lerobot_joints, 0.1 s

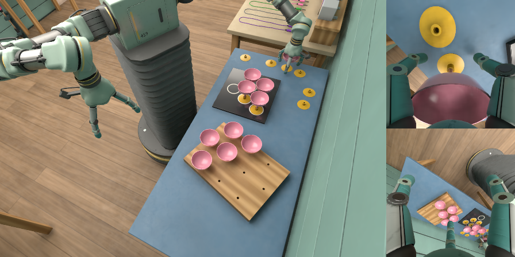R joints 122 58 -102 105 -114 125 58, 438 -330 384, 0 0 -100, -57 82 0, 142, tips 0 -82 147, 71 41 147, -71 41 147. L joints 74 71 -108 63 -97 68 -89, 408 628 25, 0 0 -100, 52 -86 0, 99, tips 0 57 147, 50 -29 146, -50 -29 146. Torso joints 385. Base. Camera 967 -319 952, -48 25 -84, 56 83 -8
{"right_j1.pos": 122.1, "right_j2.pos": 57.5, "right_j3.pos": -101.8, "right_j4.pos": 104.8, "right_j5.pos": -113.7, "right_j6.pos": 125.3, "right_j7.pos": 58.4, "right_grip.pos": 100, "right_thumb_x.pos": 0.0, "right_thumb_y.pos": -81.8, "right_thumb_z.pos": 146.7, "right_index_x.pos": 70.7, "right_index_y.pos": 40.8, "right_index_z.pos": 146.7, "right_middle_x.pos": -70.7, "right_middle_y.pos": 40.8, "right_middle_z.pos": 146.7, "left_j1.pos": 74.5, "left_j2.pos": 71.4, "left_j3.pos": -108.4, "left_j4.pos": 62.6, "left_j5.pos": -96.8, "left_j6.pos": 68.5, "left_j7.pos": -89.1, "left_grip.pos": 70, "left_thumb_x.pos": 0.0, "left_thumb_y.pos": 57.4, "left_thumb_z.pos": 146.8, "left_index_x.pos": 49.6, "left_index_y.pos": -28.9, "left_index_z.pos": 146.4, "left_middle_x.pos": -49.7, "left_middle_y.pos": -28.7, "left_middle_z.pos": 146.1, "t1.pos": 384.8, "forward.pos": 0.0, "left.pos": 0.0, "turn_left.pos": 0.0}

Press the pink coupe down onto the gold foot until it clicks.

{"right_j1.pos": 122.4, "right_j2.pos": 58.0, "right_j3.pos": -101.8, "right_j4.pos": 105.2, "right_j5.pos": -113.7, "right_j6.pos": 125.4, "right_j7.pos": 58.3, "right_grip.pos": 100, "right_thumb_x.pos": 0.0, "right_thumb_y.pos": -81.8, "right_thumb_z.pos": 146.7, "right_index_x.pos": 70.7, "right_index_y.pos": 40.8, "right_index_z.pos": 146.8, "right_middle_x.pos": -70.7, "right_middle_y.pos": 40.8, "right_middle_z.pos": 146.8, "left_j1.pos": 82.5, "left_j2.pos": 75.5, "left_j3.pos": -108.7, "left_j4.pos": 69.3, "left_j5.pos": -103.8, "left_j6.pos": 76.6, "left_j7.pos": -88.2, "left_grip.pos": 56, "left_thumb_x.pos": 0.0, "left_thumb_y.pos": 48.8, "left_thumb_z.pos": 146.6, "left_index_x.pos": 40.4, "left_index_y.pos": -23.2, "left_index_z.pos": 146.4, "left_middle_x.pos": -40.5, "left_middle_y.pos": -23.6, "left_middle_z.pos": 146.2, "t1.pos": 384.8, "forward.pos": 0.0, "left.pos": 0.2, "turn_left.pos": 0.0}
